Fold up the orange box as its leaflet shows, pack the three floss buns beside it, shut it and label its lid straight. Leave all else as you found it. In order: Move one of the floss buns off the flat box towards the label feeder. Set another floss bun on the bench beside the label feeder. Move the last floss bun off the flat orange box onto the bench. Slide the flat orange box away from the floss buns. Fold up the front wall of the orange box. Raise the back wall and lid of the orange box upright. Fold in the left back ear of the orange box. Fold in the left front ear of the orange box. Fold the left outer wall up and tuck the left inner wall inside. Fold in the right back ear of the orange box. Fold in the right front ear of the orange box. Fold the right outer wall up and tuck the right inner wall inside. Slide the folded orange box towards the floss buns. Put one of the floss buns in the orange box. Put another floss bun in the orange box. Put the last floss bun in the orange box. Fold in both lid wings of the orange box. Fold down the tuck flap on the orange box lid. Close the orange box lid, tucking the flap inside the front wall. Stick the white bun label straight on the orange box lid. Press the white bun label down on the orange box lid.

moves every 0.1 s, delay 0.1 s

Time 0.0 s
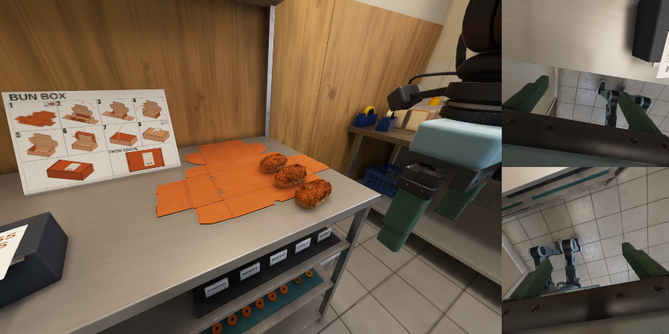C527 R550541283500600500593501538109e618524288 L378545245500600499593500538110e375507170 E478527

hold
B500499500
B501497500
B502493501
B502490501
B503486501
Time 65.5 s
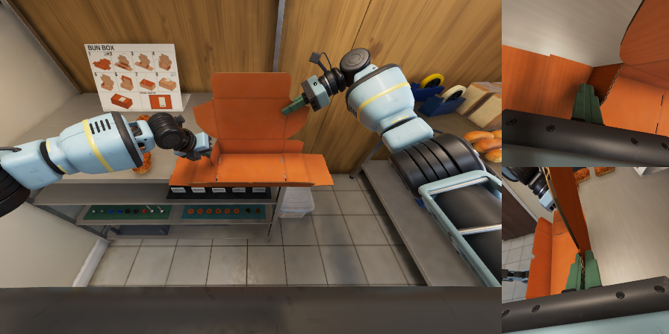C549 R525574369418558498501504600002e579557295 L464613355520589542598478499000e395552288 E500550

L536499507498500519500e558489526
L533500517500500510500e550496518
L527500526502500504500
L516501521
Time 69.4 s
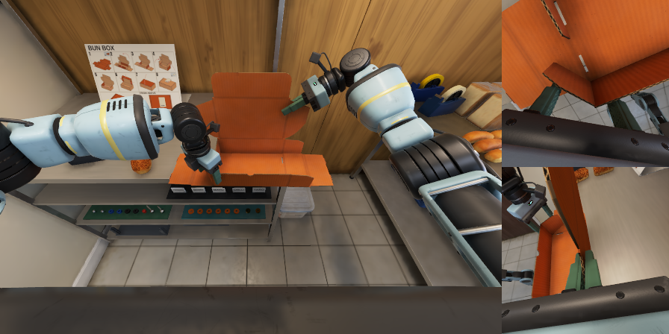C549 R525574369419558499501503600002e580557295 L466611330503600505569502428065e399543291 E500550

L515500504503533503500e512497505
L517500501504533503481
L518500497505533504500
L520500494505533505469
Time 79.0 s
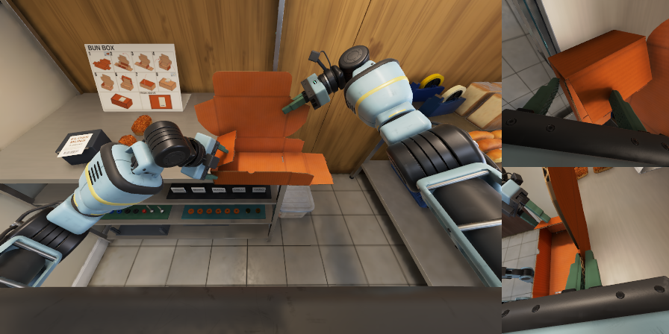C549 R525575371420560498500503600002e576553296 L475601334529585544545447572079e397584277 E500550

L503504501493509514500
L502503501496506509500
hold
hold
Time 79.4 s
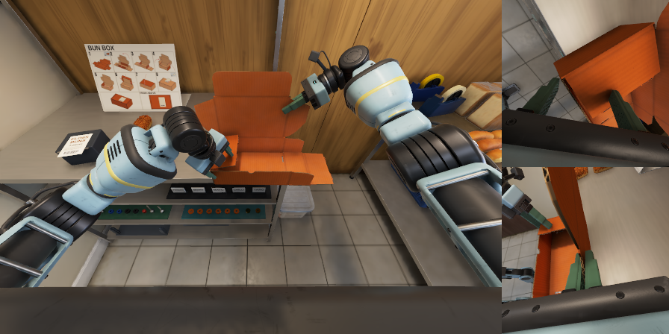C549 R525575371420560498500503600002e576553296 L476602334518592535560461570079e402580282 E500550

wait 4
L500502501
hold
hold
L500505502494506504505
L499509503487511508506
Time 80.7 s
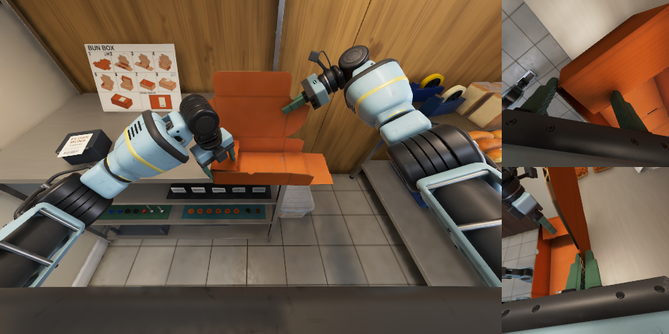C549 R525575371420560499501503600002e576554296 L475607335504599509577491563081e411574289 E500550

L493522502489497504500e506495504
L492527501492492497488e497509496
L493523499493500495500
L495513498493512494492
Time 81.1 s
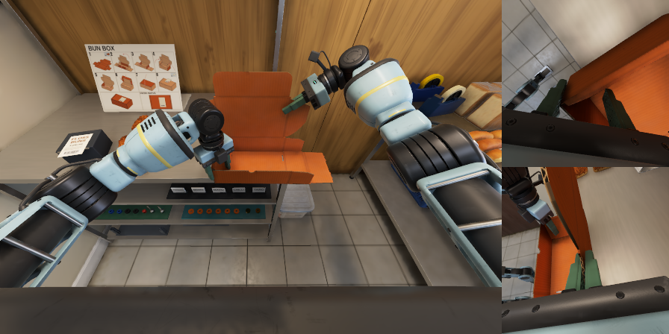C549 R525575371420560499500503600002e576553296 L472615335504600495576500565058e411573289 E500550

L496505498493519494500
L497503498492521495493
L499502499492521496500
L499502499492520497495
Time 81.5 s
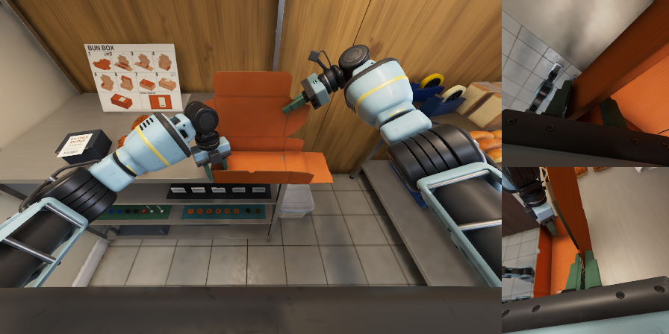C549 R525575371420560499500503600002e576553296 L471616334508598482592500540043e412573289 E500550

L499502499493520498500e509487508
L500502500493521499495
L499501501494521499500e513486509
L500501501494520499490e513485508
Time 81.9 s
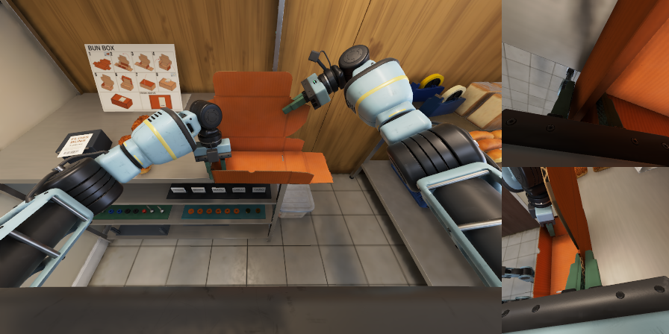C549 R525575371420560499501503600002e576553296 L470617333501595469600500506030e417568293 E500550

R499504500500499500500 L497501501495512499490
R499500500500500501500 L497502501496504499490
L495502501496501500490
R499499499 L494501500497500502490
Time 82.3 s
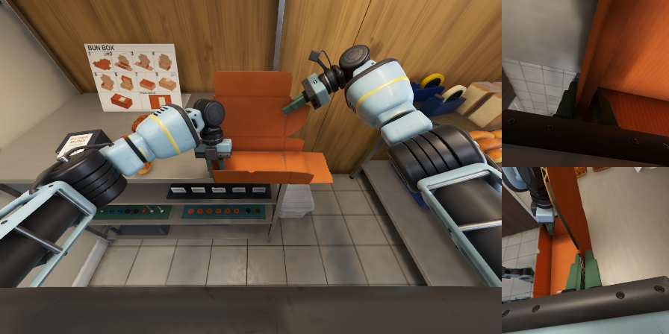C549 R525575371420560499501503600002e577554296 L469617333501593464600498498024e419565294 E500550

L494501500498499502490e500496501
R500500499500500501527 L495500500499499502490e498494501
L496501500500499503490e499495501
L498501500500499502491
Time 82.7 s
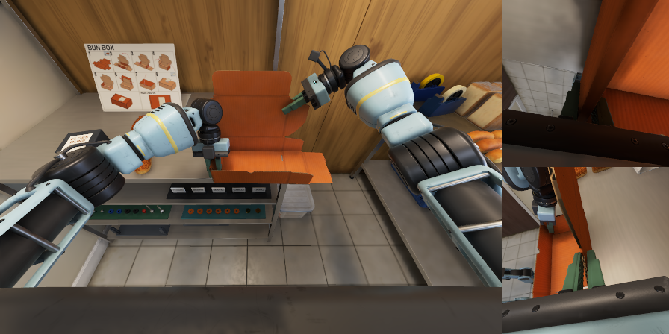C549 R525575371420560500501503600028e578555295 L468616333501593463600498498013e418564294 E500550

R500500500 L499501500500499502493
R500500500500499500530
L500501500500500501496
R500500500500500500500
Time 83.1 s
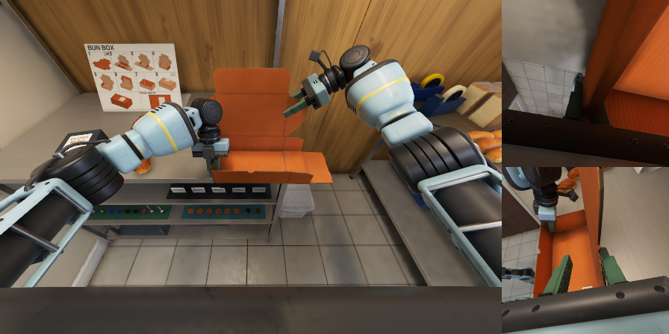C549 R525574371420560499500503600057e577554295 L467616333500593463600499498009e418563294 E500550

L500501500500500501497
L501501500500499501497
L501501500500499500497
hold
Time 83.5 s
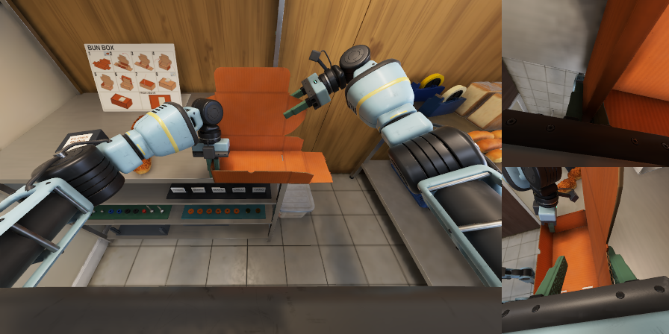C549 R525574371420560499501503600059e577554295 L467616333499593463600500498009e419563294 E500550

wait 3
L500504500494500500500
L500507501489500500500
R500501501 L499510501491499500504
L499513499
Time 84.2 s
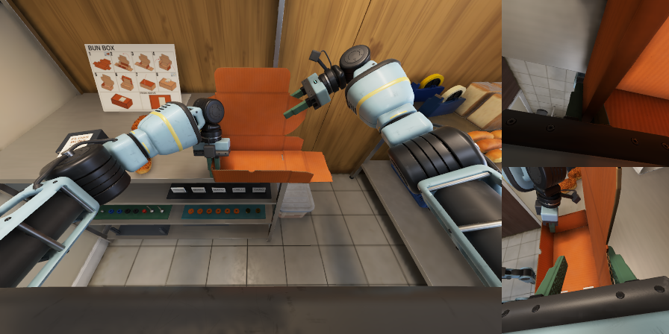C549 R525574371420560499501502600059e577554296 L468617335499590457600500498009e424563296 E500550

L498516499
L498519499496500500510
L498520499
hold
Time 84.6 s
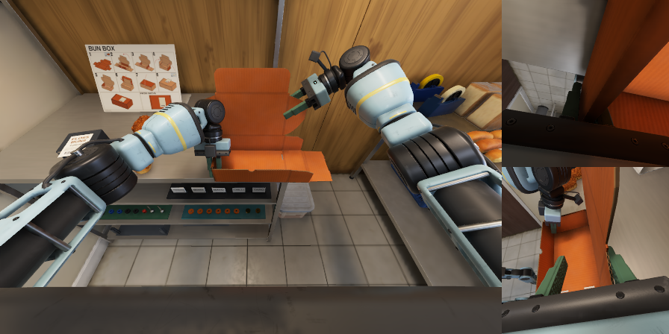C549 R525574371420560499501502600059e577555296 L468618335499590457600500498019e424564296 E500550

L497515497
L497514496493500501505
L496514496493500503500
L494514496492499505504
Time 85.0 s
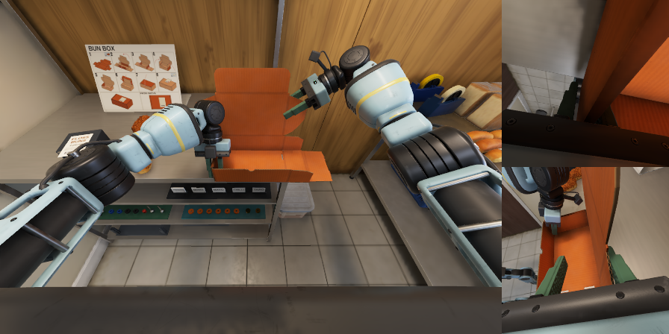C549 R525574371420560499501502600059e577555296 L468619335499591459600500498024e424564296 E500550

L494513496492499506500
L493513495492500507500
hold
hold
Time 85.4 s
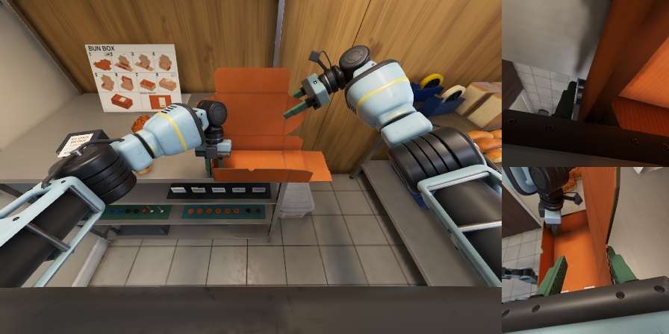C549 R525574371420560499501502600059e577554296 L466619335492591460600508499028e425563296 E500550

hold
R521499514507500500496 L498512497492499499494
R542498524515500500492 L500511498492499498488
R554500522519500500500 L501510500492499497500
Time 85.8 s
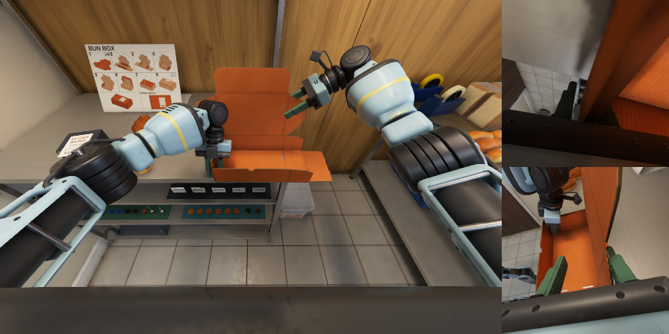C549 R532574374420560504501495600051e579551296 L467619336494591460600506499021e425563296 E500550

R552507513518501500490 L501509500492500497493
R542511508507507502500 L500509499492500498500
R528514505495513505489 L499509497492499500496
R516515504485518507500
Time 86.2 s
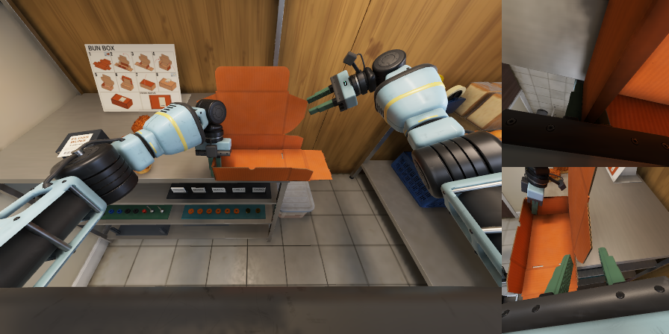C549 R552577378419556520511480597030e590557292 L468618337498591459600501499009e426563296 E500550

R511517504479521508489
R508517504476521509500
R507517504476521510489e509510493
R508517504477522510500
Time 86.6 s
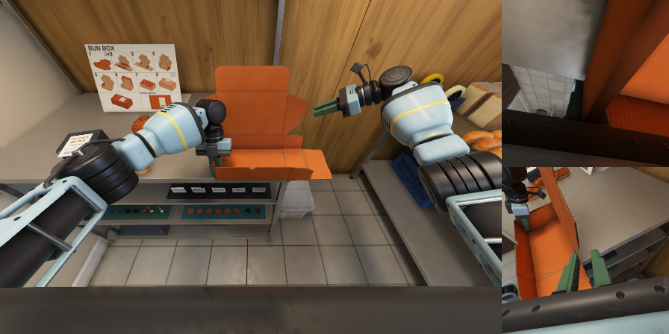C549 R556583379419553526537511592012e595563288 L468618337498591459600501499009e426563296 E500550

R509518504477522509493
R507520504476521509500
R504521504476521510500
R501525503476522510500
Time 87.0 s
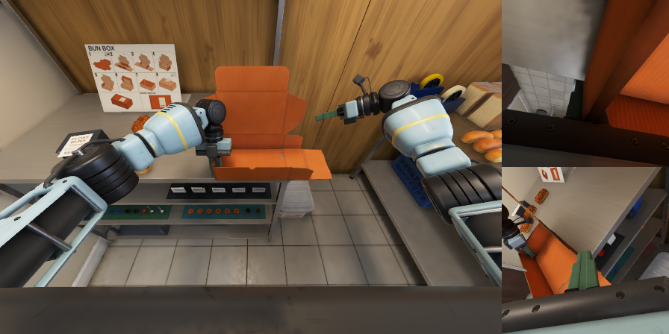C549 R559590380422552534559546566000e598569285 L468619337498591459600501499009e426563296 E500550

R499529502477522509500
R497531502477521509500
R495530502477521509500
R490527501480518508500
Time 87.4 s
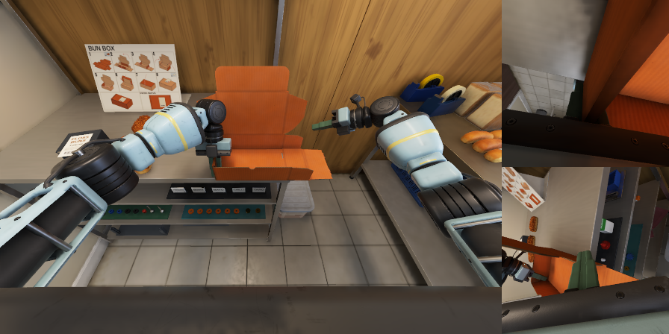C549 R559602381426554540565572525000e598575282 L468618337498591459600501499009e426563296 E500550

R483525500484514506500
R472519500491508504500e495510498
R465513497
R475509485501501502500
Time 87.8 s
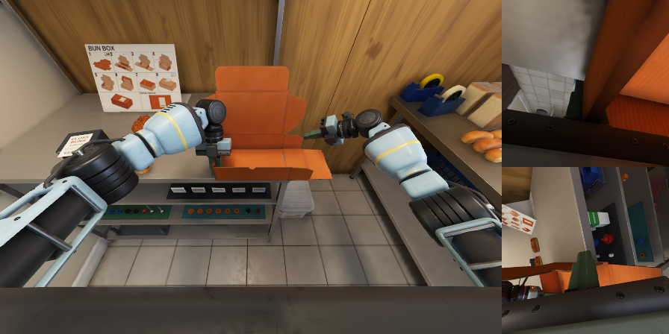C549 R550611380428556542561579499000e596580280 L468618336498591459600501499009e426563296 E500550

R488506473
R489507467501501494500
R488507470501502483500
R488504477500501475500
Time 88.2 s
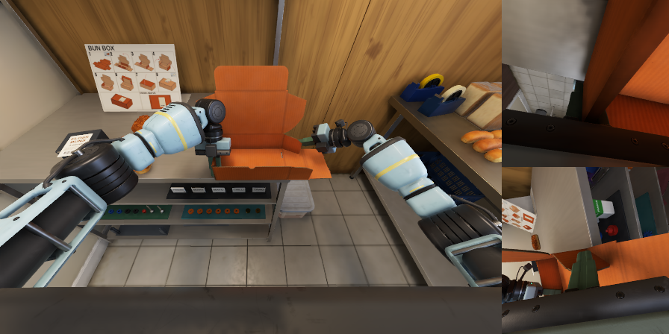C549 R543612369433559544566576499000e606584271 L468618337499591459600501499009e426563296 E500550

R489501484500499469500
R489501489498499467500
R486501491497499467500
R481501493497500468500e468480530
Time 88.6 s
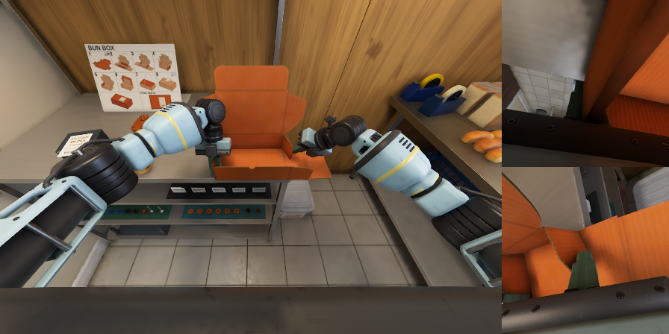C549 R538613361465583543592539499000e602576279 L468618337498591459600501499009e426563296 E500550

R474500495497500470500
R468500503498500476500
R466501511498500485500
R470501521500499492500
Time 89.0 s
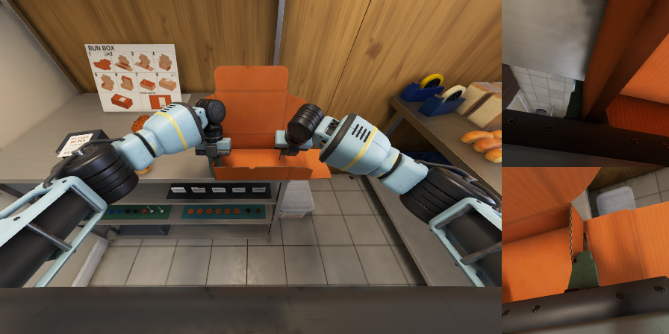C549 R525612361502592540600499498000e583570290 L468618337499591459600501499009e426563296 E500550

R478501527502499497500
R488501520
R496501508501500501500
hold
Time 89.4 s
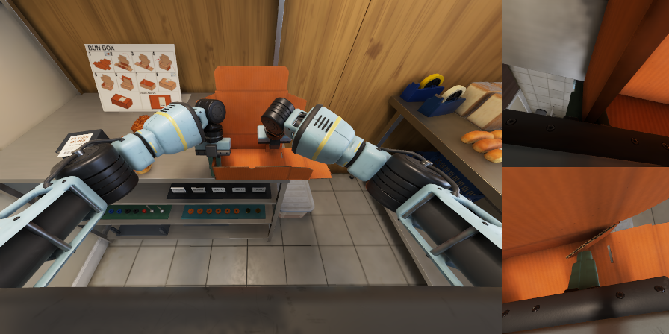C549 R519612368504591542600496498000e573568293 L468618337499591459600501499009e426563296 E500550

hold
R500502502500500500500
R503501499
R516498485498500502500
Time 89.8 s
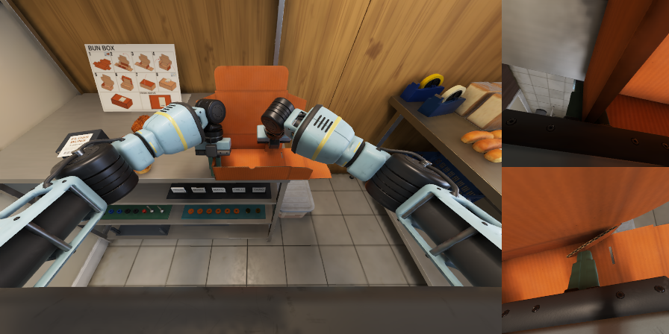C549 R519612368504590542600496499000e574568293 L468618337499591459600501499009e426563296 E500550

R532494472497500505500e548504487
R546495469495500504500e556501482
R552498471493500501500
R554501474491500500500
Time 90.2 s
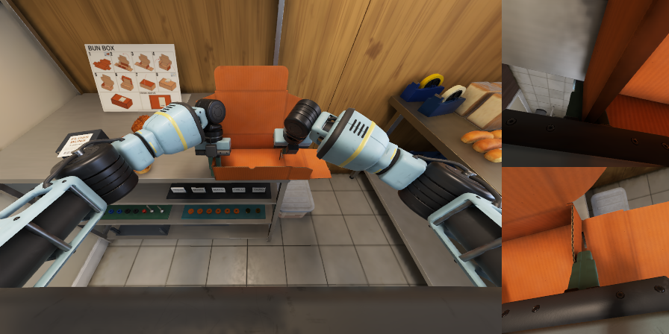C549 R536610355500593537600501499000e595569286 L468618337499591459600501499009e426563296 E500550

R554501475491500499500
R551502470491500499500
R542502463492500500500
R530504455493500500500e536495472
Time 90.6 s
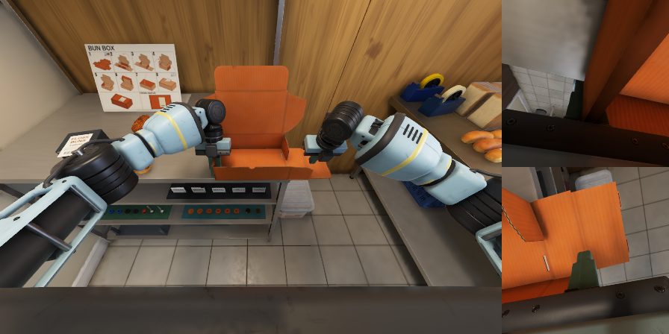C549 R557610342500597526600500498000e612569275 L468618337499591459600501499009e426563296 E500550

R515504452495500500500
R498504454
R483503463
R468504482
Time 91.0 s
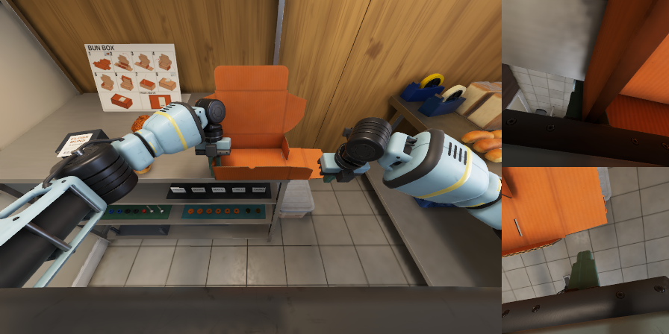C549 R558611322500598522600500498000e620568267 L468618337499591459600501499009e426563296 E500550

R461505501
R468504516498500500500
R480503525497500500500
R491502533496500500500
